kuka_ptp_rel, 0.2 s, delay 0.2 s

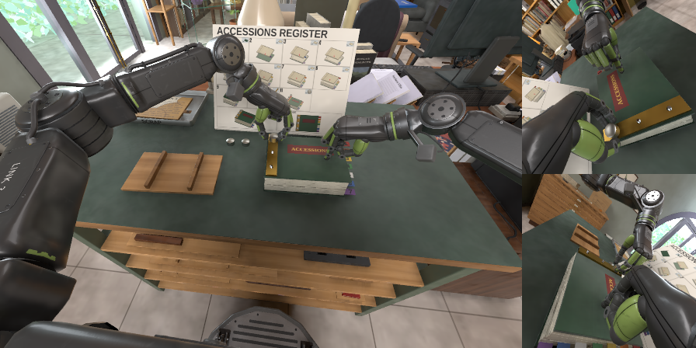R joints 81 53 -80 96 126 -49 -51, 496 -116 69, 8 35 -93, 20 91 36, 0, tips 21 44 80, 17 48 125, 6 44 75, -10 40 66, -20 34 61. L joints 92 26 -83 76 108 -66 -32, 544 32 83, 0 1 -100, -20 98 1, 24, tips 14 -28 124, 24 -66 125, 5 -68 125, -11 -42 56, -23 -41 51. Torso joints 328. Base. Head 7 49. Camera 99 9 434, 65 8 -75, 12 -99 0

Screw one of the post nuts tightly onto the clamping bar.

R: PTP_REL {A1 0.09, A2 0.00, A3 0.02, A4 -0.01, A5 0.03, A6 -0.08, A7 0.06}
L: PTP_REL {A1 4.40, A2 -0.28, A3 -5.54, A4 6.08, A5 -12.60, A6 0.65, A7 28.37}
L: GRIP(23.7)
SET_torso({t1 -0.9})
